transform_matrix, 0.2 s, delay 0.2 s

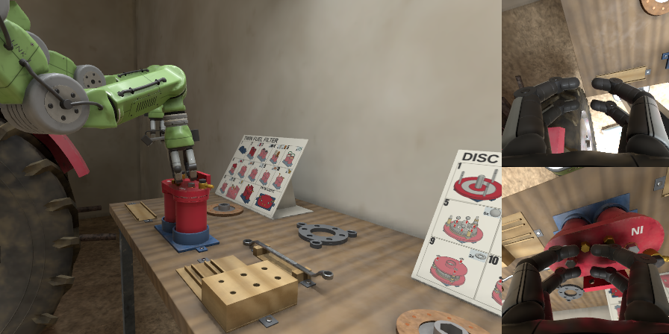R 473 11 957, 13 -4 -99, 23 97 0, 14, tips 18 -15 131, 18 15 131, -18 14 130, -18 -15 131. L 529 458 1032, 0 0 -100, -24 -97 0, 15, tips 19 15 131, 18 -16 131, -18 -15 131, -18 16 131. Base. Camera 195 -734 1109, 54 83 -14, 84 -54 2
right matrix: -0.963 0.235 0.134 0.473 0.232 0.972 -0.036 0.011 -0.139 -0.003 -0.990 0.957; gripper: 0.014; thumb: 0.018 -0.015 0.131; index: 0.018 0.015 0.131; middle: -0.018 0.014 0.130; ring: -0.018 -0.015 0.131
left matrix: 0.972 -0.236 -0.004 0.529 -0.237 -0.972 -0.003 0.458 -0.003 0.004 -1.000 1.032; gripper: 0.015; thumb: 0.019 0.015 0.131; index: 0.018 -0.016 0.131; middle: -0.018 -0.015 0.131; ring: -0.018 0.016 0.131
base: 0.000 0.000 0.000

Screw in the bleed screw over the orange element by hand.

right matrix: -0.745 -0.659 0.106 0.469 -0.653 0.752 0.088 0.027 -0.137 -0.004 -0.991 0.956; index: 0.018 0.015 0.130
left matrix: 0.972 -0.236 -0.004 0.529 -0.237 -0.972 -0.003 0.458 -0.004 0.004 -1.000 1.032; thumb: 0.019 0.016 0.131
